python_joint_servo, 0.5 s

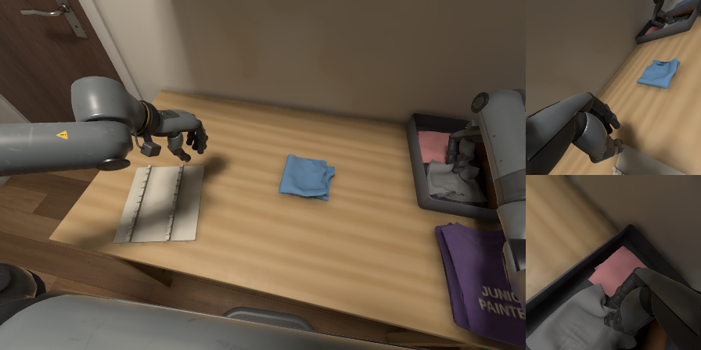R joints 35 40 -5 63 39 -86 -6, 611 -471 30, -40 -4 -91, 91 3 -41, 0, tips 15 31 124, 23 46 124, 6 49 125, -13 48 121. L joints 41 105 -59 143 59 -34 40, 465 226 146, 1 0 -100, -86 50 -1, 18, tips 17 -30 123, 25 -63 124, 6 -64 124, -14 -64 121. Torso joints 596. Base. Head 8 55. Camera 121 10 580, 57 8 -82, 14 -99 0
right.servo_j([0.607, 0.692, -0.095, 1.096, 0.683, -1.497, -0.104])
right.gripper.move(0.000)
right.move_thumb(0.015, 0.031, 0.124)
right.move_index(0.023, 0.046, 0.124)
right.move_middle(0.006, 0.049, 0.125)
right.move_ring(-0.013, 0.048, 0.121)
left.servo_j([0.711, 1.825, -1.023, 2.496, 1.032, -0.599, 0.700])
left.gripper.move(0.018)
left.move_thumb(0.017, -0.030, 0.123)
left.move_index(0.025, -0.063, 0.124)
left.move_middle(0.006, -0.064, 0.124)
left.move_ring(-0.014, -0.064, 0.121)
torso.move(0.596)
base.move(0.000, 0.000, 0.000)
head.move(0.139, 0.961)

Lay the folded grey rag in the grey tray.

right.servo_j([0.611, 0.693, -0.095, 1.093, 0.684, -1.498, -0.104])
right.gripper.move(0.026)
right.move_thumb(0.017, 0.023, 0.124)
right.move_index(0.026, 0.069, 0.125)
right.move_middle(0.006, 0.068, 0.125)
right.move_ring(-0.015, 0.068, 0.122)
left.move_thumb(0.017, -0.029, 0.123)
left.move_index(0.025, -0.064, 0.124)
